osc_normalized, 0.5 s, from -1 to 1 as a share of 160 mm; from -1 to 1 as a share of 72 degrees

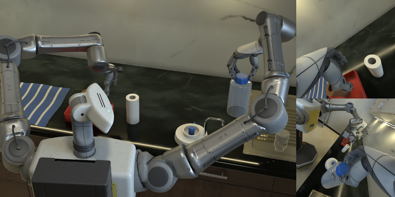R 460 -521 342, 0 0 -100, 26 97 0, 38, tips 14 25 134, 26 80 135, 7 79 135, -11 72 131. L 608 -1 165, 0 0 -100, -100 9 0, 69, tips 12 -8 134, 25 -93 136, 7 -93 136, -11 -93 132. Base. Camera -1006 -273 1271, 81 6 -58, 7 -100 0

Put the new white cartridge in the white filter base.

[-0.001, 0.003, 0.002, 0.000, 0.000, 0.000, 0.55, 0.000, 0.000, 0.000, 0.000, 0.000, 0.000, 0.000, 0.000, 0.000, 0.000, 0.000, 0.000, -0.039, -0.472, -0.038, -0.003, -0.001, -0.013, -0.32, 0.000, 0.000, 0.000, 0.000, 0.000, 0.000, 0.000, 0.000, 0.000, 0.000, 0.000, 0.000, 0.000, 0.000, 0.000]
